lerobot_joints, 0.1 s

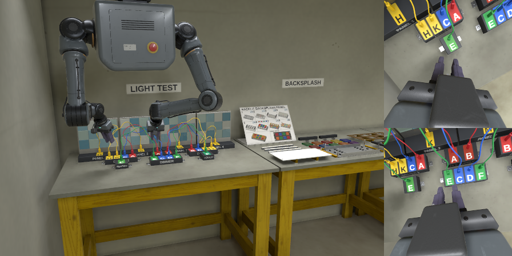R joints -29 16 -43 116 53 -44 -1, 285 -144 187, 57 -7 -82, -13 -99 0, 22. L joints -21 3 -6 112 -42 -64 2, 339 106 185, 29 -31 -90, -73 -68 0, 22. Torso joints 749. Base. Camera -1308 265 595, 91 -37 -21, -38 -93 -2
{"right_j1.pos": -29.5, "right_j2.pos": 15.9, "right_j3.pos": -42.6, "right_j4.pos": 116.0, "right_j5.pos": 53.0, "right_j6.pos": -43.8, "right_j7.pos": -1.3, "right_grip.pos": 23, "left_j1.pos": -21.3, "left_j2.pos": 3.4, "left_j3.pos": -6.1, "left_j4.pos": 111.7, "left_j5.pos": -41.6, "left_j6.pos": -64.3, "left_j7.pos": 1.7, "left_grip.pos": 23, "t1.pos": 749.2, "forward.pos": 0.0, "left.pos": 0.0, "turn_left.pos": 0.0}

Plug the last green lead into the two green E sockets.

{"done": true}
